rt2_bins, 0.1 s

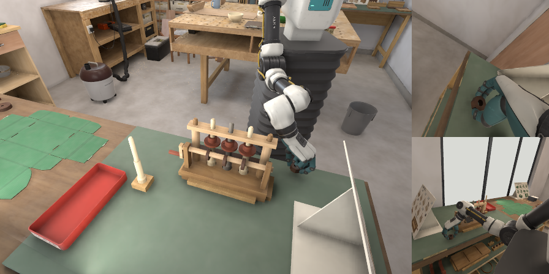R 527 -123 53, 0 0 -100, 56 83 0, 27, tips 16 26 124, 24 67 125, 6 69 125, -10 43 56, -22 42 51. Base. Camera 1037 -431 607, -76 0 -65, -1 100 1

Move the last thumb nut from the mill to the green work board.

0 128 128 128 128 129 128 222 127 125 129 128 129 128 129 129 128 128 128 128 128 128 128 128 128 128
